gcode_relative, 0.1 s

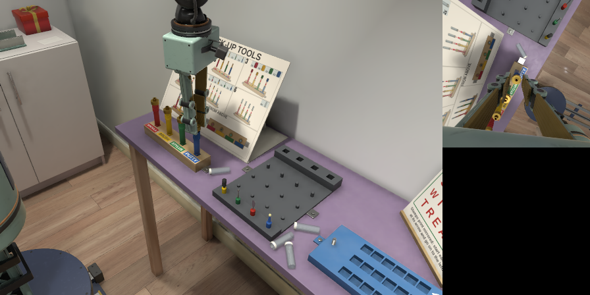R 559 -328 134, 0 0 -100, -94 -33 0, 32. Camera 74 -961 637, 54 59 -59, 74 -67 1

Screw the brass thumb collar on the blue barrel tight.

G91 G1 X0.0 Y0.0 Z0.0 A0.0 B0.0 C8.9 S31.6
